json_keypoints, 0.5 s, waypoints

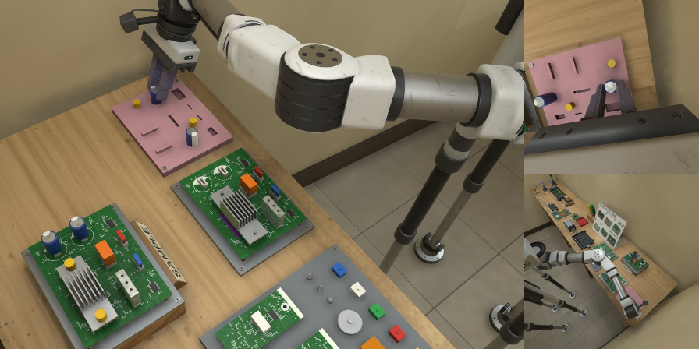R 548 -578 31, 36 -1 -93, -4 -100 0, 23. Base. Camera 902 83 758, -42 -42 -80, -77 64 7
{"arm": {"points": [504.8, -575.9, 143.3, 548.5, -556.3, 31.2, 546.6, -599.1, 31.1]}, "base": [0.0, 0.0, 0.000]}

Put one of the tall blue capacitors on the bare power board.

{"arm": {"points": [508.0, -564.9, 173.0, 551.4, -551.9, 60.8, 550.1, -581.4, 60.8]}, "base": [0.0, 0.1, 0.000]}
